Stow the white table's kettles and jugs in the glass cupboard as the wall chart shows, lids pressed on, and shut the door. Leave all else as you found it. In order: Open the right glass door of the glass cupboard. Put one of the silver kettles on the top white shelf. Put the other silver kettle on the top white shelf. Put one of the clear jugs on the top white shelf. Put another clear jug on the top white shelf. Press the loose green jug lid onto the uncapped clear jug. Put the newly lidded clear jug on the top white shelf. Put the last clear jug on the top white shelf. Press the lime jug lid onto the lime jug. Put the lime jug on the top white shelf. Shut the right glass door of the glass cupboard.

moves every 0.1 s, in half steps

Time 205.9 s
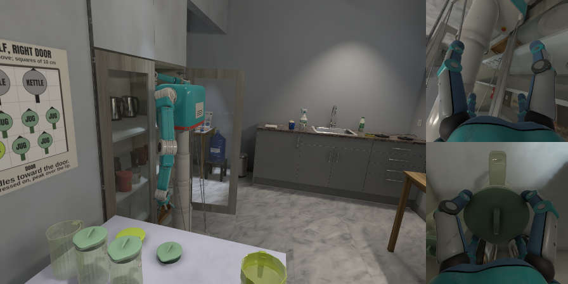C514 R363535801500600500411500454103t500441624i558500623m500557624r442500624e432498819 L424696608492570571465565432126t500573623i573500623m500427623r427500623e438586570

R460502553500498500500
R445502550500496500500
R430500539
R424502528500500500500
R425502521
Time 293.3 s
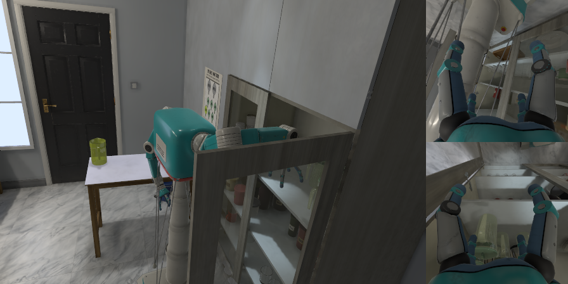C523 R594649517515599505543489590126t500430623i570500623m500570623r430500623e525594478 L443810669552570451483565574126t500573623i573500623m500427623r427500623e406700690

R428500506499500504500
R446498505501500504500
R472498502
hold
R500498500
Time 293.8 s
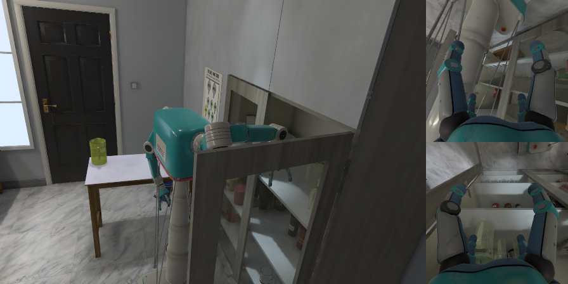C523 R584649517513599505543490590126t500430623i570500623m500570623r430500623e514590478 L443810669552570451483565574126t500573623i573500623m500427623r427500623e406700690

hold
hold
B497500504
B491500512
B484500524
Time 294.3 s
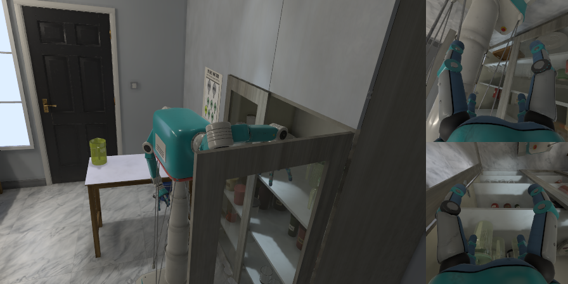C523 R585649519513599505541490591126t500430623i570500623m500570623r430500623e514590478 L440810668553570452481565574126t500573623i573500623m500427623r427500623e404700688

R494498497 B477500534
B470500543
R500498500 B464500553
L498498500 B458500563
R500498500 B453499571
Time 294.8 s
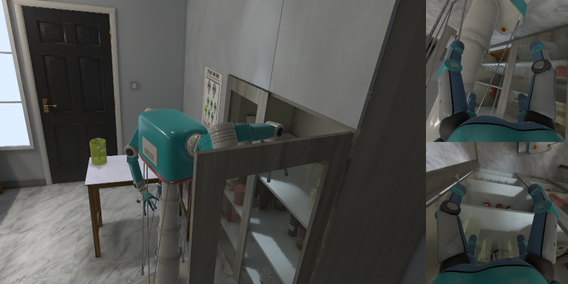C523 R581649528512599507526490596126t500430623i570500623m500570623r430500623e518590476 L414810651560570461470565570126t500573623i573500623m500427623r427500623e378700668

B449499579
R498498498 B446499586
B443499594
R501498504500498500500 L500498500 B441497600
B440496603
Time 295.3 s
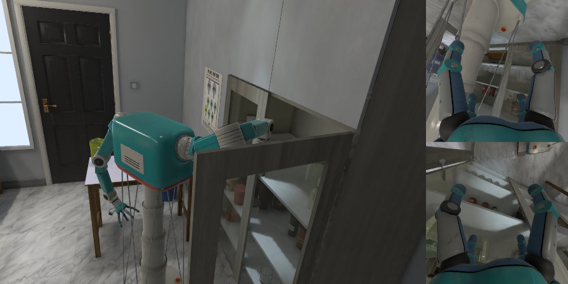C523 R572649542510599510500490599126t500430623i570500623m500570623r430500623e525591476 L379810618568570478453565560126t500573623i573500623m500427623r427500623e341700627

B440497603
L500498500500498500500 B441496602
B442494599
B445493594
B449494585
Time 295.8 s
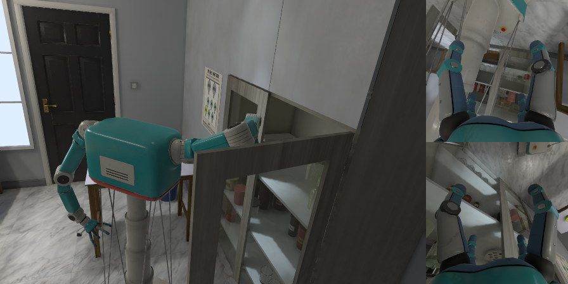C523 R559649559506599513470490595126t500430623i570500623m500570623r430500623e534591482 L352809573572570500437565543126t500573623i573500623m500427623r427500623e313700570

L501498503 B453494576
R498496503 B458493562
R503498497 B463492549
R507500495500502500500 L503496500500502500500 B470493536
B477493522
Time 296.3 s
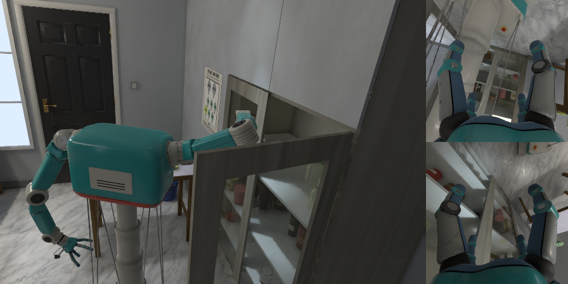C523 R547649570504599514451490587126t500430623i570500623m500570623r430500623e539591491 L341809542570570514430565529126t500573623i573500623m500427623r427500623e303700525

R498498504 B484493508
R500498500 L501498504 B492492499
B500492497
B508492503
R500500508 B517493515
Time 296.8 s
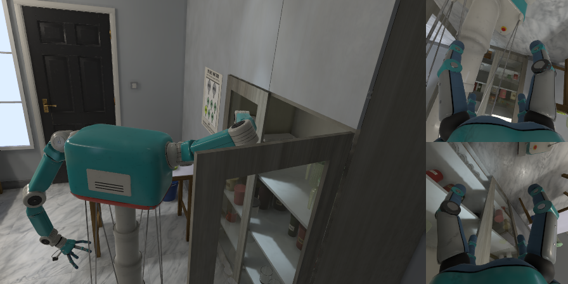C523 R546649568504599514451490587126t500430623i570500623m500570623r430500623e538590488 L341809539570570515430565529126t500573623i573500623m500427623r427500623e303700521

B525494531
R501500510 L500498503 B533495547
B540496562
R500498506 L499498499 B547498571
B553499578
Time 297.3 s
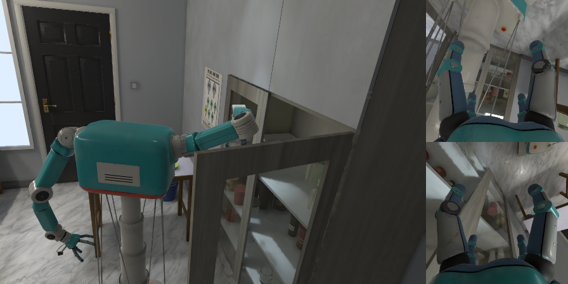C523 R544649596503599514444490582126t500430623i570500623m500570623r430500623e542590516 L341809550569570520428565523126t500573623i573500623m500427623r427500623e305700529

R499498506 B559500583
B564501586
B568502590
B570503591
R498498501 L500500500 B573504591
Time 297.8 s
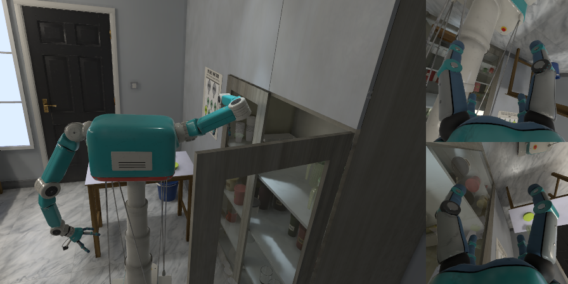C523 R525649658499599514427490568126t500430623i570500623m500570623r430500623e542591579 L339809566562570535424565506126t500573623i573500623m500427623r427500623e308700538

B574505591
B574506589
B574507587
B573508582
B570508575
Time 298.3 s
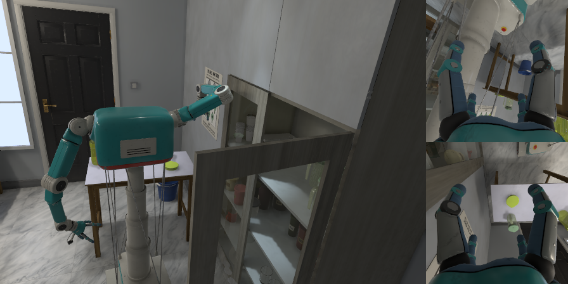C523 R481649730495599513410490542126t500430623i570500623m500570623r430500623e524591654 L331810586549570553426565482126t500573623i573500623m500427623r427500623e311700549

L498498500 B567509568
B563509560
R502498496 B559510548
B553509537
B547509528
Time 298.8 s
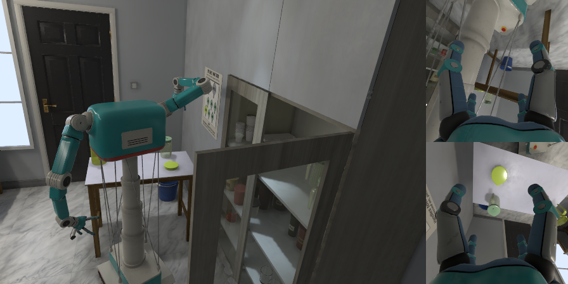C523 R433649774492599511402490519126t500430623i570500623m500570623r430500623e492590712 L323810598535570563433565465126t500573623i573500623m500427623r427500623e312700557

B540510519
R505496497 L500498500 B533510511
R505496497 B526510504
B520511496
B513511489
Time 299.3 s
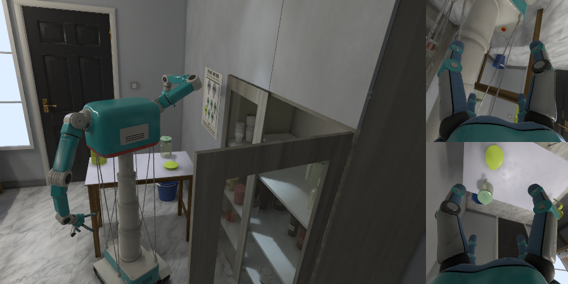C523 R413649789492599511401490511126t500430623i570500623m500570623r430500623e474590735 L317810604529570565436565459126t500573623i573500623m500427623r427500623e311700563

hold
hold
hold
hold
hold
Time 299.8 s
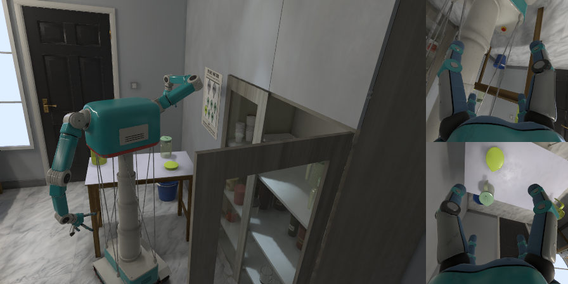C523 R416649787491599511401490513126t500430623i570500623m500570623r430500623e475590733 L316810605530570565435565461126t500573623i573500623m500427623r427500623e308700564

hold
hold
hold
hold
hold
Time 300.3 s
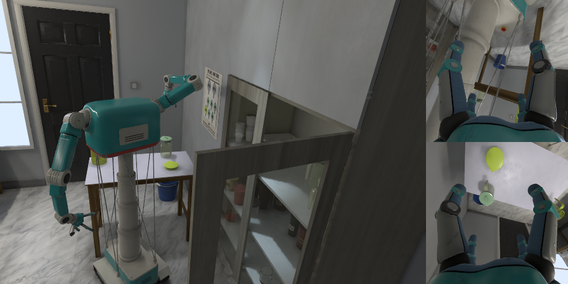C523 R416649787491599511401490513126t500430623i570500623m500570623r430500623e475590733 L316810605530570565435565461126t500573623i573500623m500427623r427500623e308700564

R495520513498502500500 B500500500
R493544525498506500500
R495566536498508500500
R489578549496508497500
R482586556496510497500
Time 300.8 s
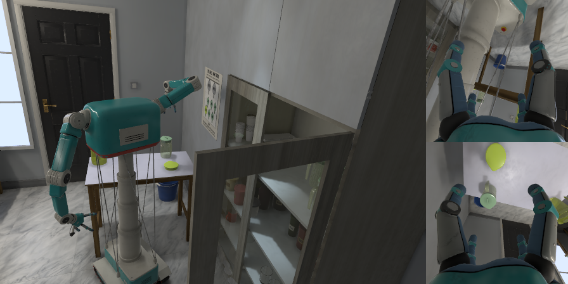C523 R414665796493599508402492519126t500430623i570500623m500570623r430500623e472594743 L316810605531570565435565461126t500573623i573500623m500427623r427500623e308700564

R484588554496510497500
R489588551496510497500
R491588551496510497500 L502498498
R488588555498510498500
R486588554498510498500
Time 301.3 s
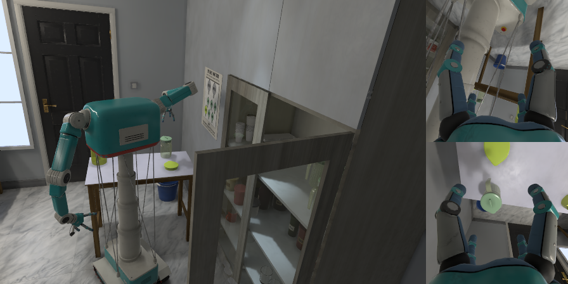C523 R411687809496600506404495528126t500430623i570500623m500570623r430500623e465607761 L316810605531570565435565461126t500573623i573500623m500427623r427500623e308700565

R486590552496510497500
R488588553496512499500
R490588553496512499500
R488588553498510498500
R487584550498510498500
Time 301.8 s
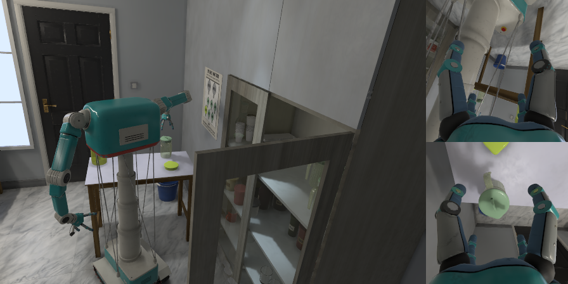C523 R408712823498600502407498537126t500430623i570500623m500570623r430500623e454627774 L316810605531570565435565461126t500573623i573500623m500427623r427500623e308700565

R490576545498510498500e450562527
R494560535498508498500
R493542525
R497522514500502500500
hold
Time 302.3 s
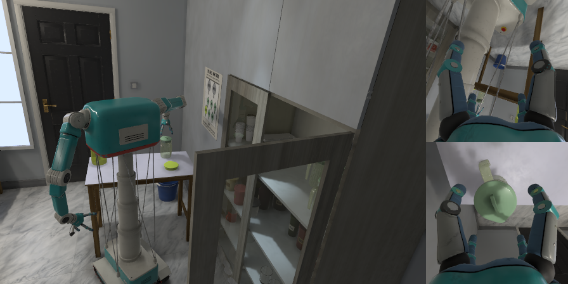C523 R406727832500600500410500543126t500430623i570500623m500570623r430500623e444639779 L316810605531570565435565461126t500573623i573500623m500427623r427500623e308700565

hold
R500496498500500500500
R500500498
R500510500500492500500
R504522501500482500500
